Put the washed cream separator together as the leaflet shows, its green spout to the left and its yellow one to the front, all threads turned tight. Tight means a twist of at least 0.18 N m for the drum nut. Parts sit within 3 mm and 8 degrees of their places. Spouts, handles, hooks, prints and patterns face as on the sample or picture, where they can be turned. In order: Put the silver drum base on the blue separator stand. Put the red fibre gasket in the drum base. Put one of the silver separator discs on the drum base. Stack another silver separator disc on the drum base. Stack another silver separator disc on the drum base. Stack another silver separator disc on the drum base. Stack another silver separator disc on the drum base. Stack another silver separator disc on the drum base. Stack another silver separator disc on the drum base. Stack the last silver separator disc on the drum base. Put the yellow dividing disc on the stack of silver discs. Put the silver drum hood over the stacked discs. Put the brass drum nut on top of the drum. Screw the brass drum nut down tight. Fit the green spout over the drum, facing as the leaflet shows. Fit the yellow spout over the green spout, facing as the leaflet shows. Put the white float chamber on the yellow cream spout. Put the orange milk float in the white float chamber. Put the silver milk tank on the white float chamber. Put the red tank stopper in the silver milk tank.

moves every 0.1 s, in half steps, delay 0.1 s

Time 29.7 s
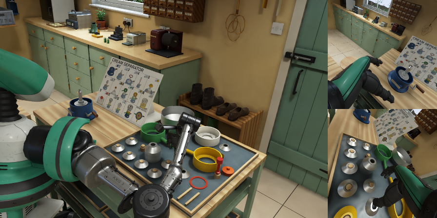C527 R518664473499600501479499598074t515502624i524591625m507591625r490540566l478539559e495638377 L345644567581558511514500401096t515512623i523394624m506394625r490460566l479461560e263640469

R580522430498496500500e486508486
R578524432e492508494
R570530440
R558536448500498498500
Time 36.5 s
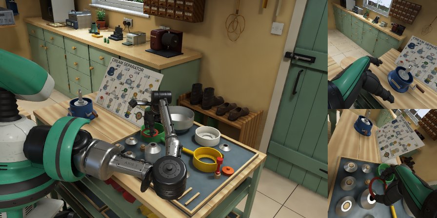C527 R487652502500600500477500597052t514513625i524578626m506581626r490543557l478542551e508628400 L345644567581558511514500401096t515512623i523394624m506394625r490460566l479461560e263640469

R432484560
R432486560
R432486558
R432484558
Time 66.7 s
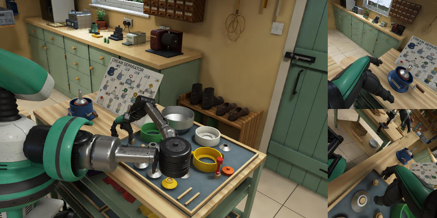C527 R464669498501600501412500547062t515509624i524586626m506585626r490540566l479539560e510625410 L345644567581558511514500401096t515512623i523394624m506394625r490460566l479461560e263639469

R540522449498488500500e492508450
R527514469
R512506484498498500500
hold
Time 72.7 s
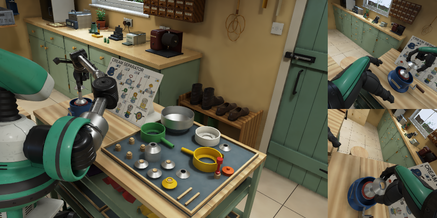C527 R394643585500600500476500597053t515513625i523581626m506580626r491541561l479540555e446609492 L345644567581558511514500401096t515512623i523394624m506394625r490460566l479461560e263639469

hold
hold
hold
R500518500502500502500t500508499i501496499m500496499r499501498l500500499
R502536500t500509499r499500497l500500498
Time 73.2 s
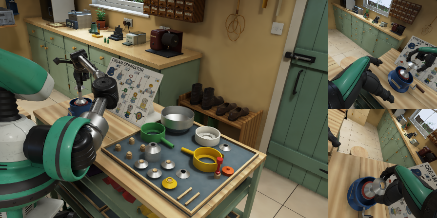C527 R394644585500600500476500597053t515513625i523581626m506580626r490541561l479540555e446609492 L345644567581558511514500401096t515512623i523394624m506394625r490460566l479461560e263639469

R502538498t500510499i500496500m500495499r500500497
R502526500r500501497l500501498
R500522498r500501498l500501498
R500524498
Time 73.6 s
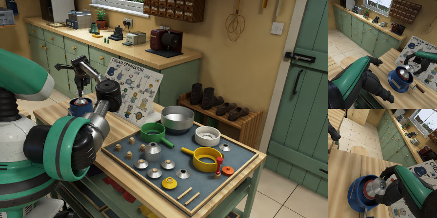C527 R394652585499600501476499597052t515514624i524580626m506580625r490542557l478541552e449613492 L345644567581558511514500401096t515512623i523394624m506394625r490460566l479461560e263639469

R500536500r500501499l500501499
R500544500
R500540498
R500528500t500507499m500496499
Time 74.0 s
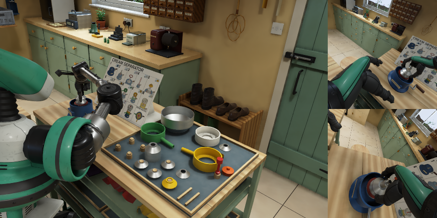C527 R394659585499600501476499597052t515514624i524580626m506580625r490543557l478542551e450616492 L345644567581558511514500401096t515512623i523394624m506394625r490460566l479461560e263639469

R500514500t500502500i500499500m500499500
Rt500499500i500501500m500501500
Rt500499500i500502500m500502500
Rt500498500i500502500m500502500
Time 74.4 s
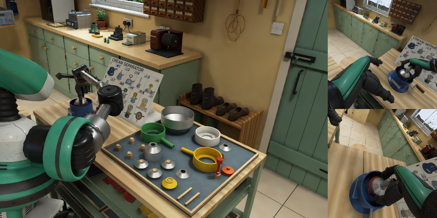C527 R394662585499600501476499597055t514512624i524581626m506581626r490543556l478542551e451617493 L345644567581558511514500401096t515512623i523394624m506394625r490460566l479461560e263639469

Rt500498500i500503500m500502500
Rt500495500i500505500m500505500r500499501l500499501
Rm500505500r500500503l500498503
Rr500499504l501498505
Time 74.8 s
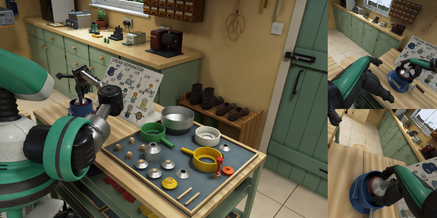C527 R394662585499600501476499597062t514509624i524586626m506585626r490542557l478541552e451617493 L345644567581558511514500401096t515512623i523394624m506394625r490460566l479461560e263639469

Rt501498500l500499504
Ri499501500r500497504l500500503
Rr500498504l500500502
hold
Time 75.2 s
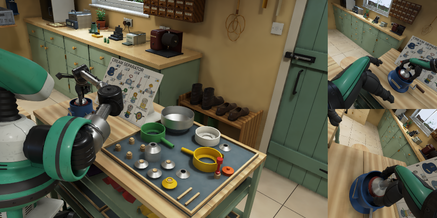C527 R394662585499600501476499597066t515506624i524587626m506587625r490539563l478540557e451617493 L345644567581558511514500401096t515512623i523394624m506394625r490460566l479461560e263639469

Rr500500502l501500502
hold
R500494498r500501501
R500474500r500501501l500499501e498484498
R502446500e494472498
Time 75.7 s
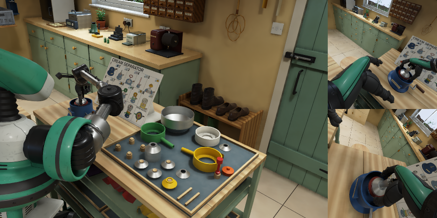C527 R394660585499600501476499597067t515506624i523588626m506587625r490540565l479540559e450616492 L345644567581558511514500401096t515512623i523394624m506394625r490460566l479461560e263640469

R502418498e490464496
R508404490t500502500i500499500m500498500e500460490
R535424465t500504500e547462481
R564456442500502500500t500513500i500495500m500494499r500500498l500500498e595472467
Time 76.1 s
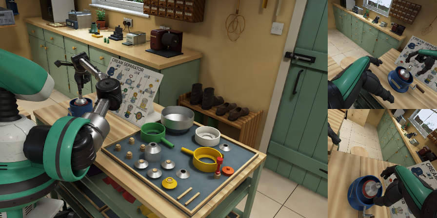C527 R397642582499600501476499597064t515508624i523587626m506586625r490540566l478539560e453608490 L345644567581558511514500401096t515512623i523394624m506394625r490460566l479461560e263640469

R582486431t500502500i500501500m500499500r499500500l501500500e613486457
R586502427t500497500i500499500r500500501
R584510425498502500500l500500501
R582512425
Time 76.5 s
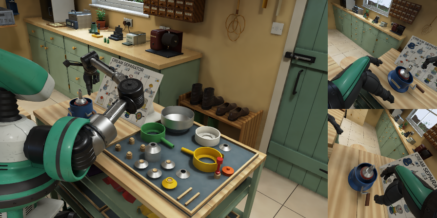C527 R413641569499600502477498597060t515510624i523586626m506585625r490540566l479539560e471606483 L345644567581558511514500401096t515512623i523394624m506394625r490460566l479461560e263640469

R582512425498502500500
R582514425e580508426
R584516425496502500500
R582514425
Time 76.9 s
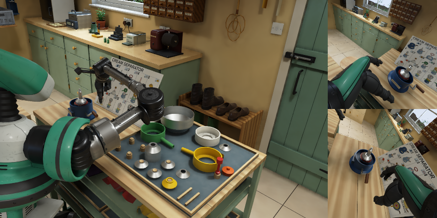C527 R432644551499600502479498598062t515508624i523585626m506585625r490540566l478539560e495609464 L345644567581558511514500401096t515512623i523394624m506394625r490460566l479461560e263640469

R582514425498502500500
R582514425498504500500
R582512425
R582512425498502500500
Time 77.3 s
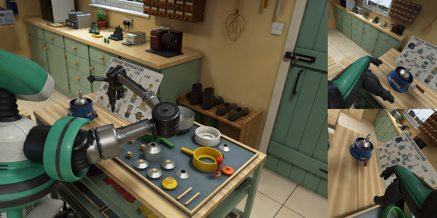C527 R447646537499600501481498598062t515508624i523585626m506585625r490540566l478539560e504614450 L345644567581558511514500401096t515512623i523394624m506394625r490460566l479461560e263640469

R582514427498502500500
R582514427498502500500
R582514427498502500500
R582512425498502500500
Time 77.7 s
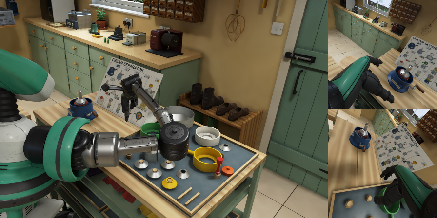C527 R465649521499600501483499598062t515508624i523585626m506585625r490540566l478539560e511620428 L345644567581558511514500401096t515512623i523394624m506394625r490460566l479461560e263640469

R582512427
R582512427498502500500
R582512429e479536409 Le500500500
R580512428498502498500
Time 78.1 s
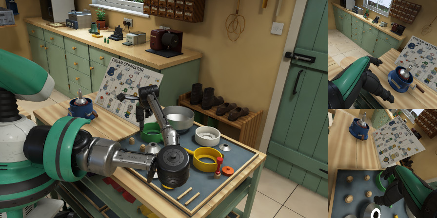C527 R483651505499600501484499599062t515508624i523585626m506585625r490540566l478539560e510626405 L345644567581558511514500401096t515512623i523394624m506394625r490460566l479461560e263640469

R580518428
R578524428498502500500
R576536432500502500500e464526435
R572548438500502500500e464526441
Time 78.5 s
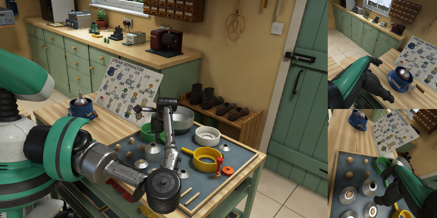C527 R500656489499600501485499599062t515508624i523585626m506585625r490540566l478539560e503633388 L345644567581558511514500401096t515512623i523394624m506394625r490460566l479461560e263640469

R556560452e467522455 Le500500500
R539566467e475514465
R521556483500502498500e485508480
R508540492e492504490
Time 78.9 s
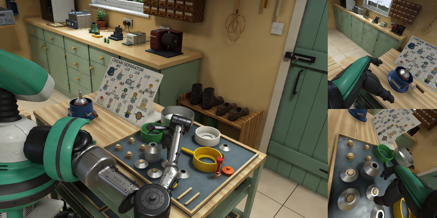C527 R511669479499600501486499599062t515508624i523585626m506585625r490540566l478539560e496638377 L345644567581558511514500401096t515512623i523394624m506394625r490460566l479461560e263640469

R502518498e496500494
hold
R500500500
hold
hold
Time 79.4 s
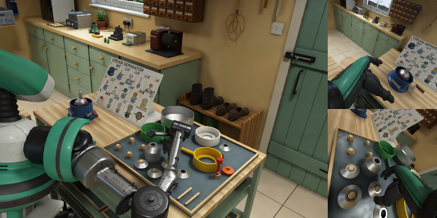C527 R511673479500600501487499599062t515508624i523585626m506585625r490540566l478539560e494638376 L345644567581558511514500401096t515512623i523394624m506394625r490460566l479461560e263640469

hold
hold
R502518496
R504538492502500502500
R504540492
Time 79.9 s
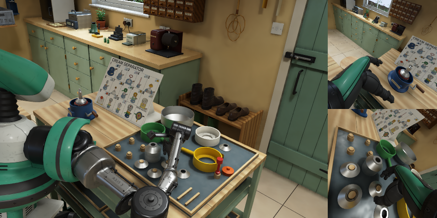C527 R511676478500600501487499599062t515508624i523585626m506585625r490540566l478539560e494638375 L345644567581558511514500401096t515512623i523394624m506394625r490460566l479461560e263640469

R502530496502500500500e492510494 Le500500498
R500516498
hold
hold
